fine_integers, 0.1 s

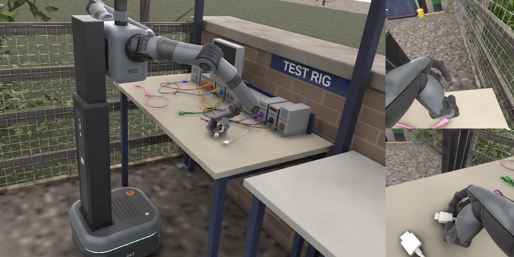R 346 -424 847, -35 -31 -88, -57 82 -6, 7, tips 16 28 108, 25 60 109, 6 44 72, -13 40 63. L 281 439 989, 5 47 -88, 97 19 16, 18, tips 17 -22 108, 26 -70 109, 6 -44 75, -13 -40 67. Base. Camera -629 -1621 1568, 52 75 -41, 83 -55 7
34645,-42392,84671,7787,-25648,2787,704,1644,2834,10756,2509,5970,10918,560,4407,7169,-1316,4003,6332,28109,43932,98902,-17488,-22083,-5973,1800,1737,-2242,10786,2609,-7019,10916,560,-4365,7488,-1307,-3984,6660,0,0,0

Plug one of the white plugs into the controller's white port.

34654,-42390,85960,7787,-25648,2778,0,1844,3634,10456,2509,5170,10518,560,4405,6949,-1314,4005,6100,28080,43999,98882,-17491,-22094,-5972,1815,1758,-2201,10779,2661,-7019,10913,560,-4327,7472,-1333,-3973,6632,0,0,-2
